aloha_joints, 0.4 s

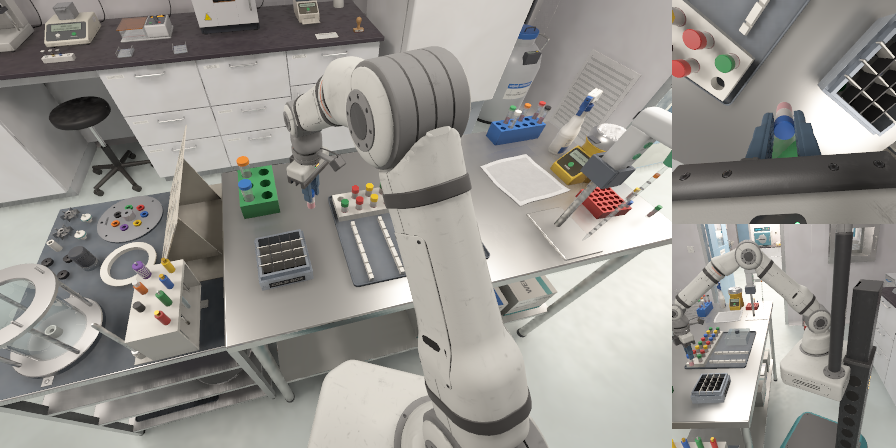R joints -37 37 89 -1 54 -34, 534 357 128, 0 -1 -100, -95 31 -1, 21. Torso joints 554. Base. Head 13 51. Camera -2 167 700, 61 14 -78, 22 -97 0
[-0.648, 0.652, 1.551, -0.009, 0.939, -0.601, 0.19, 0.554, 0.000, 0.000, 0.000, 0.227, 0.890]

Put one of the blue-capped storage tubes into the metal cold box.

[-0.809, 0.609, 1.639, 0.004, 0.901, -0.455, 0.15, 0.554, 0.000, 0.000, 0.000, 0.227, 0.890]
